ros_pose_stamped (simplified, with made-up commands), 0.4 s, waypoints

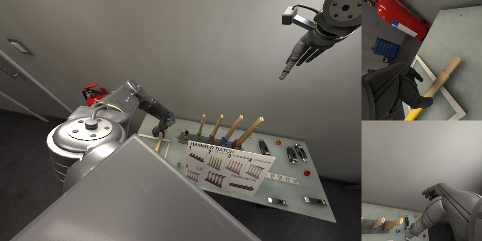R 569 7 627, 0 0 -100, 100 0 0, 81, tips 13 -10 103, 18 89 104, 3 90 105, -11 90 102, -24 88 86. L 319 409 68, -24 -26 -93, 43 -89 14, 27, tips 13 -12 104, 12 -66 106, 6 -36 62, -8 -34 56, -18 -33 50. Base. Head 39 55. Camera 110 47 835, 44 36 -82, 63 -78 0
right_pose: {position: {x: 0.5687, y: 0.0068, z: 0.6269}, orientation: {x: 0.707, y: 0.707, z: -0.001, w: 0.000}}
right_gripper: {position: 0.0806}
right_thumb: {thumb_x: 0.0125, thumb_y: -0.0103, thumb_z: 0.1033}
right_index: {index_x: 0.0178, index_y: 0.0890, index_z: 0.1043}
right_middle: {middle_x: 0.0033, middle_y: 0.0896, middle_z: 0.1053}
right_ring: {ring_x: -0.0106, ring_y: 0.0899, ring_z: 0.1022}
right_little: {little_x: -0.0237, little_y: 0.0878, little_z: 0.0858}
left_pose: {position: {x: 0.3193, y: 0.4092, z: 0.0677}, orientation: {x: 0.961, y: 0.207, z: -0.149, w: 0.104}}
left_gripper: {position: 0.0272}
left_thumb: {thumb_x: 0.0127, thumb_y: -0.0116, thumb_z: 0.1043}
left_index: {index_x: 0.0123, index_y: -0.0663, index_z: 0.1055}
left_middle: {middle_x: 0.0056, middle_y: -0.0364, middle_z: 0.0625}
left_ring: {ring_x: -0.0083, ring_y: -0.0339, ring_z: 0.0557}
left_little: {little_x: -0.0177, little_y: -0.0326, little_z: 0.0498}
base: {forward: 0.0000, left: 0.0000, turn_left: 0.000}
head: {pan: 0.676, tilt: 0.965}

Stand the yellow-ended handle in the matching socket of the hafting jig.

right_pose: {position: {x: 0.5691, y: 0.0069, z: 0.6266}, orientation: {x: 0.707, y: 0.707, z: -0.001, w: 0.000}}
left_pose: {position: {x: 0.3167, y: 0.4058, z: 0.0422}, orientation: {x: 0.959, y: 0.214, z: -0.153, w: 0.106}}
left_gripper: {position: 0.0274}
left_thumb: {thumb_x: 0.0127, thumb_y: -0.0131, thumb_z: 0.1043}
left_index: {index_x: 0.0124, index_y: -0.0655, index_z: 0.1055}
left_middle: {middle_x: 0.0056, middle_y: -0.0364, middle_z: 0.0618}
left_ring: {ring_x: -0.0084, ring_y: -0.0340, ring_z: 0.0550}
left_little: {little_x: -0.0172, little_y: -0.0327, little_z: 0.0490}
